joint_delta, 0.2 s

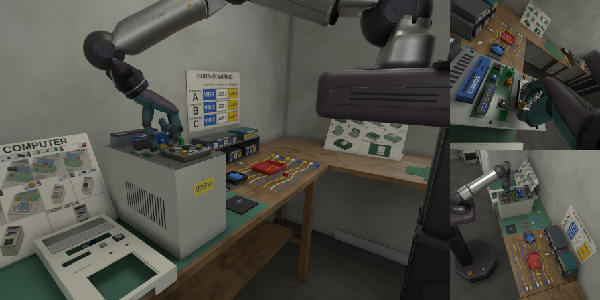R joints -15 71 46 69 123 -97 -6, 492 253 280, 1 0 -100, -29 -96 0, 22, tips 15 28 125, 24 65 125, 6 65 125, -10 40 66, -21 39 59. Torso joints 893. Base. Camera -26 614 422, 63 -73 -26, -76 -65 0

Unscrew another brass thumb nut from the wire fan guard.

R541546520396668472761501t500499500i500500500m500500500r500500500l500500500 B500500500
